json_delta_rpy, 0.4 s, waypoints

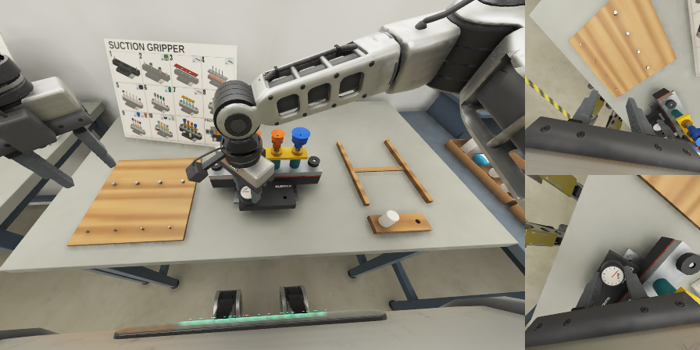R 338 18 79, 1 -1 -100, 71 70 0, 40. L 313 272 205, 0 0 -100, 64 -77 0, 51. Base. Head -3 52. Camera 115 -4 423, 61 -3 -79, -5 -100 0

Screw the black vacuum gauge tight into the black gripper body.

{"right": {"position": {"x": -0.5, "y": 0.4, "z": 0.3}, "rotation": {"roll": 1.7, "pitch": 0.1, "yaw": -51.7}, "grip": 0.27}, "left": {"position": {"x": -0.5, "y": 0.3, "z": -0.5}, "rotation": {"roll": 0.3, "pitch": -0.1, "yaw": -0.1}}, "base": {"forward": 0.1, "left": -0.2, "turn_left": 0.0}, "head": {"pan": 0.0, "tilt": -0.1}}
